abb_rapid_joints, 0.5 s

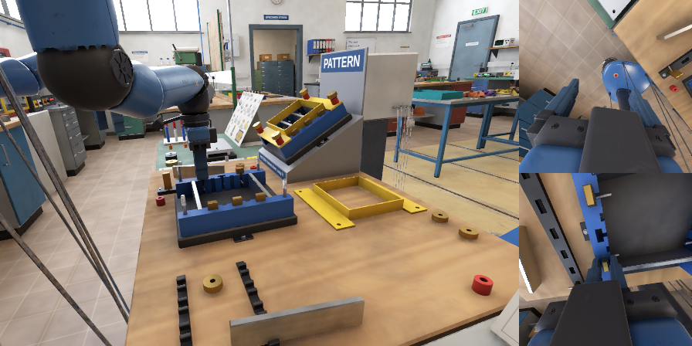R joints -28 -3 95 0 -93 64, 376 -56 77, 0 0 -100, -58 -82 1, 19. L joints 18 -13 122 0 -110 -18, 337 299 175, 0 0 -100, 0 -100 0, 94. Torso joints 845. Base. Camera -64 -588 313, 74 58 -34, 60 -80 -4
T_ROB_R: MoveAbsJ [-28.5,-2.9,95.2,-0.1,-92.6,63.7], vmax, fine, tool0;
T_ROB_R: g_MoveTo 19.2;
T_ROB_L: MoveAbsJ [18.0,-12.5,122.1,0.1,-109.5,-18.0], vmax, fine, tool0;
T_ROB_L: g_MoveTo 94.0;
Set_torso [845.0];
Set_base [0.0,0.0,0.0];

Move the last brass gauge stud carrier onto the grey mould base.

T_ROB_R: MoveAbsJ [-34.2,-0.4,101.7,-0.1,-101.6,69.4], vmax, fine, tool0;
T_ROB_L: MoveAbsJ [18.1,-12.4,122.0,0.1,-109.5,-18.1], vmax, fine, tool0;
Set_base [0.1,-0.2,0.0];
